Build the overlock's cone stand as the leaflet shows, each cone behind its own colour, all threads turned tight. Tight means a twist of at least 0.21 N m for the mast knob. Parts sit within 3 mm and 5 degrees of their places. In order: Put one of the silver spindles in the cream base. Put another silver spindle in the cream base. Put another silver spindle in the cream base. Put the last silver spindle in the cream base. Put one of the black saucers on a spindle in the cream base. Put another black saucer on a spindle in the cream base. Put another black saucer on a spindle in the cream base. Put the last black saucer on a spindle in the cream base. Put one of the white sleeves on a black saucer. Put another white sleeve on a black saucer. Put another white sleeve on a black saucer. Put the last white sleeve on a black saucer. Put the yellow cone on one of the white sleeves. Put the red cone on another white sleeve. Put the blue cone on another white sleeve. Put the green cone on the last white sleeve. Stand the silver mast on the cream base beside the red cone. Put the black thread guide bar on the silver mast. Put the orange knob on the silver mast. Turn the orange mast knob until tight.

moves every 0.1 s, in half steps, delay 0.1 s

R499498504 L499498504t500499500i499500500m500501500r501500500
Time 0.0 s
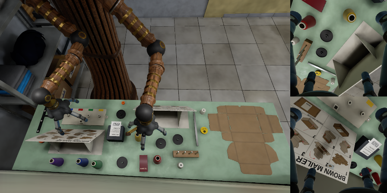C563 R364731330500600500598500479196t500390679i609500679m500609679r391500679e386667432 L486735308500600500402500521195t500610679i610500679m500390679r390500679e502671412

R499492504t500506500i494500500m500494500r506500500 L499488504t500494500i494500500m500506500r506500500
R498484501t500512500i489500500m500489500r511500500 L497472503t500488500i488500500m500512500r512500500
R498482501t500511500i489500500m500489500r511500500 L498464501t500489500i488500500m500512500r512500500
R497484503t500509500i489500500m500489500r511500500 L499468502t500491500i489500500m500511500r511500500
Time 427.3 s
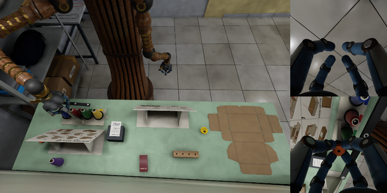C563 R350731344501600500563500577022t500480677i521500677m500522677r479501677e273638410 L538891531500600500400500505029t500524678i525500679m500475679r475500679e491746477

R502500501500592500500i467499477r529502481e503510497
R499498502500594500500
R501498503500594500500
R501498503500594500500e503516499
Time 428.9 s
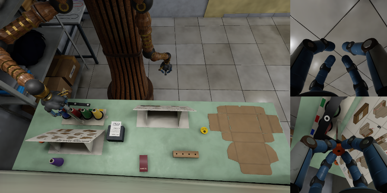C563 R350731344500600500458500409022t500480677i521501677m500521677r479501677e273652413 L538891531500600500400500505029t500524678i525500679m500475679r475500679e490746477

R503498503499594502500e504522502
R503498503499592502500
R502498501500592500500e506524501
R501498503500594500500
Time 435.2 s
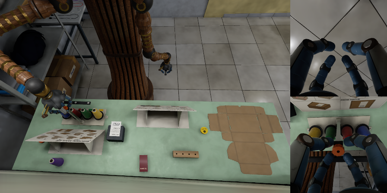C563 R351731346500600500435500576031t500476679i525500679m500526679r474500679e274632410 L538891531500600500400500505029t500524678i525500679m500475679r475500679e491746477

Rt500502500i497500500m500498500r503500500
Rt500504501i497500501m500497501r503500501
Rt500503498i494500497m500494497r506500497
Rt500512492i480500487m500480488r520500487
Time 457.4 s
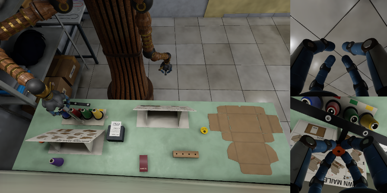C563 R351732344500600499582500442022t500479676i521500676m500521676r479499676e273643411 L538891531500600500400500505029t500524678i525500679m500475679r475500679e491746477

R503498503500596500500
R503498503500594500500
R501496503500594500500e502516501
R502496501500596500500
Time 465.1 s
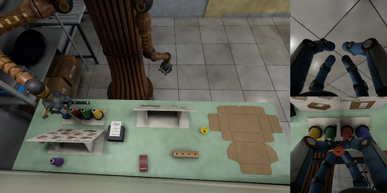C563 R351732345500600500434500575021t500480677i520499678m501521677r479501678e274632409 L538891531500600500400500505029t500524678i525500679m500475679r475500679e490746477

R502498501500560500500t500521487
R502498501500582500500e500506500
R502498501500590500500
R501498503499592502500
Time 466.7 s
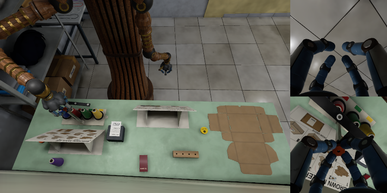C563 R351732344500600500593500463021t500480677i520500678m501521677r479500678e273642411 L538891531500600500400500505029t500524678i525500679m500475679r475500679e491746477

R501498503500592500500
R501498503500592500500
R502498501500592500500e502518501
R502498501500592500500
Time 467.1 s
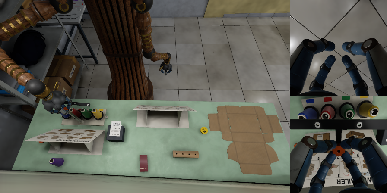C563 R351732344500600500554500416021t500480677i520499678m501521677r479500678e273645411 L538891531500600500400500505029t500524678i525500679m500475679r475500679e491746477

R501498503500592500500e502514501
R501498503500592500500
R503498503500594500500i467505478m495469480r531495480
R501496503500592500500e501518503
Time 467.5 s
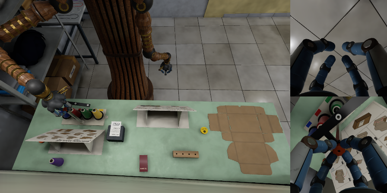C563 R351732344500600500486500401021t500480677i521498678m503521677r480502677e273648412 L538891531500600500400500505029t500524678i525500679m500475679r475500679e491746477

R501498503500562500500i467507478m492469480r530493480
Rt501521487i467508478m490470480r529491481
hold
Rt501521487i468510478m488470480r528489481
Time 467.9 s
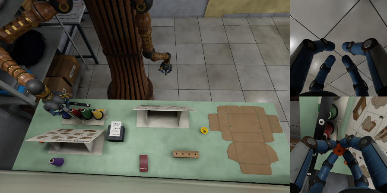C563 R350732344500600500445500417021t500480677i521496678m505520677r481504677e273651413 L538891531500600500400500505029t500524678i525500679m500475679r475500679e491746477

Rt501520488i469511480m488472482r526489483
Rt501514492i476512486m487479488r519488489
Rt501511494i482512489m487484491r514487492
Rt501508496i486511492m488488494r511489494
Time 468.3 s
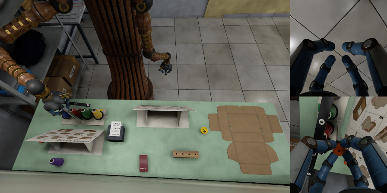C563 R350732344500600500445500416021t500480678i521497678m504521677r480503677e273651413 L538891531500600500400500505029t500524678i525500679m500475679r475500679e491746477

Rt501506497i488509494m490491495r509491495
R502498501500492500500t501505497i490508495m491492496r507492496
R502500501500474500500t501504498i492507496m492493497r506493497
R502502501499452502500t501504498m493494497
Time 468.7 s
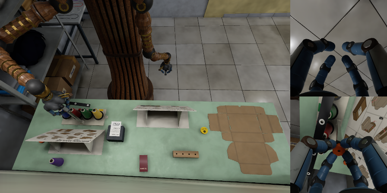C563 R351732344500600500451500413023t500479678i521498678m502521678r479502678e273651413 L538891531500600500400500505029t500524678i525500679m500475679r475500679e491746477

R501500503499432502500t501504498i494505497m495495498r506495497e504482491
R501500503500420500500t501503498m497496498
R499500502500420500500i496501498m500496498r506499497e499482497
R499500502500446500500t501503499i497499499r507501498
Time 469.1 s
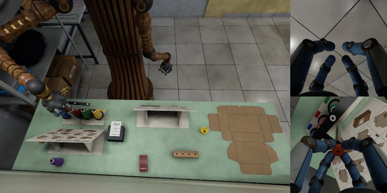C563 R351732344500600500495500400024t500479678i520503678m497522678r477498679e273648412 L538891531500600500400500505029t500524678i525500679m500475679r475500679e490746477

Ri497496499m504496499r506503498
R501500503i496494499r505505498
R501502503500500500500i496493498m506496498r504506498
Ri495493498r504507498
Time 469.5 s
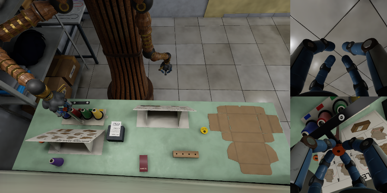C563 R351732344500600500519500402025t500478679i521504678m496522678r478496678e273646411 L538891531500600500400500505029t500524678i525500679m500475679r475500679e490746477

Rt500503498i496496498m504497498r503504498
Rt500501500i498498500m502499500r501502500
Rt500499500i501500500m500500501r500499500
Rt500499500m500501500r499500500
Rt500498500i502500500m500502500r498500500
Rt500498500i503500500m500503500r497501500
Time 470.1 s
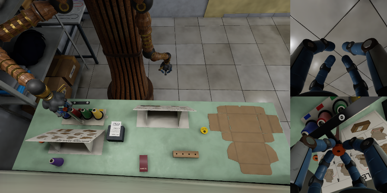C563 R351732344500600500519500402028t500476679i523505679m496524678r477495678e273646411 L538891531500600500400500505029t500524678i525500679m500475679r475500679e490746477

Rt500495500i506499500m500505500r495501500
Rt500493500i508497500m502507500r493502500
Rm503506500r494503500
Ri504497500
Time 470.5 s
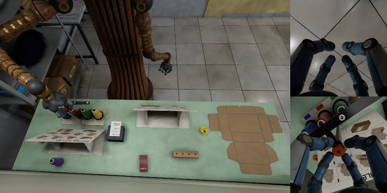C563 R351733344500600500519500402041t500469679i530502679m497530678r470498678e273646411 L538891531500600500400500505029t500524678i525500679m500475679r475500679e490746477

Ri502498500m502502500
Rr499501500
Rm501500500
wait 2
R501476503
R503452503
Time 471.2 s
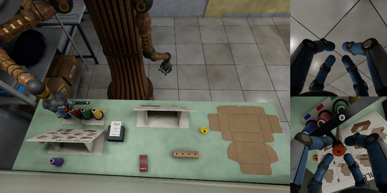C563 R351732344500600500519500402044t500468679i531500679m500532678r468500678e273645412 L538891531500600500400500505029t500524678i525500679m500475679r475500679e490746477

R507430510e499460497
R511418516e499450497
R514410522e497450501
R517408525e499452502
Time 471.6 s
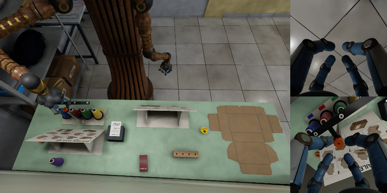C563 R352716346500600499519499402044t500468679i531500679m500532678r468500678e272635412 L538891531500600500400500505029t500524678i525500679m500475679r475500679e491746477

R519414526e499452502
R518424523
R514442517
R510462513
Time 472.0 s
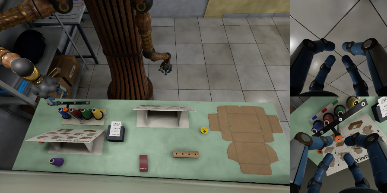C563 R355700351500600499519499402044t500468679i531500679m500532678r468500678e271628413 L538891531500600500400500505029t500524678i525500679m500475679r475500679e490746477

R505482509
hold
hold
hold
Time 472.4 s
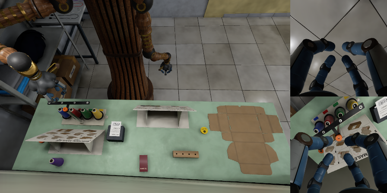C563 R356695353500600500519500402044t500468679i531500679m500532678r468500678e272625413 L538891531500600500400500505029t500524678i525500679m500475679r475500679e490746477

hold
hold
hold
hold
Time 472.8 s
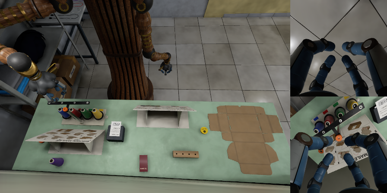C563 R356695353500600500519500402044t500468679i531500679m500532678r468500678e272625413 L538891531500600500400500505029t500524678i525500679m500475679r475500679e490746477

hold
hold
hold
hold
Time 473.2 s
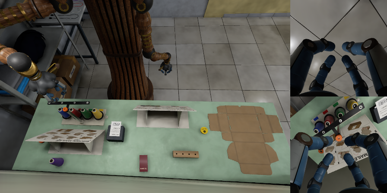C563 R356695352500600500519500402044t500468679i532500679m500532678r468500678e272625413 L538891531500600500400500505029t500524678i525500679m500475679r475500679e490746477

done
